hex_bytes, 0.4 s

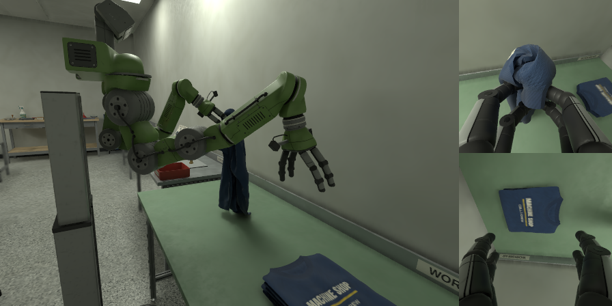R 217 214 644, 26 97 0, -47 13 87, 126, tips 18 -74 147, 18 74 147, -18 74 147, -18 -74 147. L -15 112 1150, 78 61 14, 22 -5 -97, 4, tips 19 -1 146, 18 -21 145, -18 -1 146, -18 7 146. Base. Camera 1435, 1 22 98, 100 -3 0

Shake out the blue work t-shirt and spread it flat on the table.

800800800800800800000800800800800800800800800800800800800B557DC638787A4386BFFF800800800800800800800800800800800800800800800
